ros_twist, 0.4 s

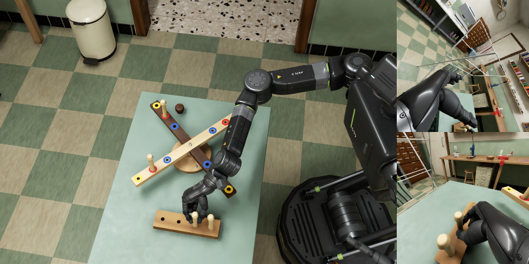R 658 115 57, 11 60 -79, 98 -17 1, 3, tips 15 33 124, 16 58 125, 6 44 72, -10 40 64, -21 39 57. L 330 420 377, 88 -46 -6, -42 -84 34, 96, tips 15 12 123, 21 -106 124, 4 -106 125, -13 -107 122, -28 -104 102. Base. Camera 686 693 1464, -6 -54 -84, -99 16 -4

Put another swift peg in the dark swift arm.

right_twist: {linear: {x: -0.024, y: -0.031, z: 0.102}, angular: {x: -0.02, y: -0.02, z: -0.08}}
right_gripper: {position: 0.000}
right_thumb: {thumb_x: 0.000, thumb_y: 0.003, thumb_z: 0.000}
right_index: {index_x: 0.000, index_y: 0.000, index_z: 0.000}
right_middle: {middle_x: 0.000, middle_y: 0.000, middle_z: -0.006}
right_ring: {ring_x: 0.000, ring_y: 0.000, ring_z: -0.008}
right_little: {little_x: 0.002, little_y: 0.003, little_z: -0.004}
left_twist: {linear: {x: 0.000, y: 0.000, z: 0.000}, angular: {x: 0.00, y: 0.00, z: 0.00}}
left_gripper: {position: 0.096}
left_thumb: {thumb_x: 0.000, thumb_y: 0.000, thumb_z: 0.000}
left_index: {index_x: 0.000, index_y: 0.000, index_z: 0.000}
left_middle: {middle_x: 0.000, middle_y: 0.000, middle_z: 0.000}
left_ring: {ring_x: 0.000, ring_y: 0.000, ring_z: 0.000}
left_little: {little_x: 0.000, little_y: 0.000, little_z: 0.000}
cmd_vel: {linear: {x: 0.000, y: 0.000}, angular: {z: 0.000}}
